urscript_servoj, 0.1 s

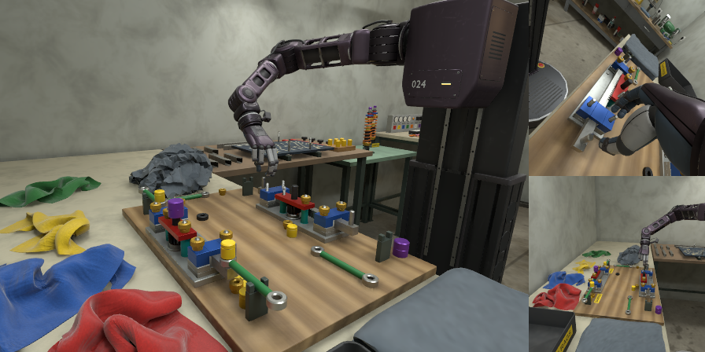R joints 86 75 -116 101 126 -49 -85, 376 -280 118, -1 0 -100, 5 100 0, 40, tips 13 13 104, 20 66 105, 5 66 105, -9 34 55, -18 33 50. Torso joints 736. Base. Camera 873 404 319, -57 -78 -25, -81 58 3
servoj([1.5008, 1.3151, -2.0273, 1.7574, 2.2002, -0.8618, -1.4904])
rq_move(128)
set_thumb([0.013, 0.013, 0.104])
set_index([0.020, 0.066, 0.105])
set_middle([0.005, 0.066, 0.105])
set_ring([-0.009, 0.034, 0.055])
set_little([-0.018, 0.033, 0.050])
set_torso([0.736])
set_base([0.000, 0.000, 0.0000])

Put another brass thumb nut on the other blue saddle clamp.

servoj([1.4252, 1.2801, -2.0318, 1.4888, 2.3813, -0.9017, -1.7116])
rq_move(129)
set_middle([0.005, 0.065, 0.105])
set_ring([-0.009, 0.033, 0.056])
set_torso([0.737])
set_base([0.000, 0.000, -0.0001])
